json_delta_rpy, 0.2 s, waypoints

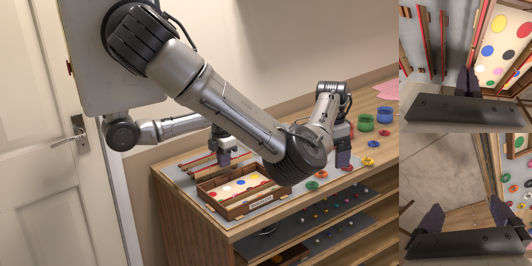R 526 -78 225, 0 0 -100, 0 100 0, 94. L 330 259 88, -3 -1 -100, 21 -98 0, 2. Base. Camera -104 -1057 864, 24 87 -43, 94 -31 -11

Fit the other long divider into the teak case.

{"right": {"position": {"x": -0.1, "y": 0.0, "z": 0.0}}, "left": {"position": {"x": 9.7, "y": -48.3, "z": -2.0}, "rotation": {"roll": -0.2, "pitch": 0.4, "yaw": 0.0}, "grip": 0.00}}
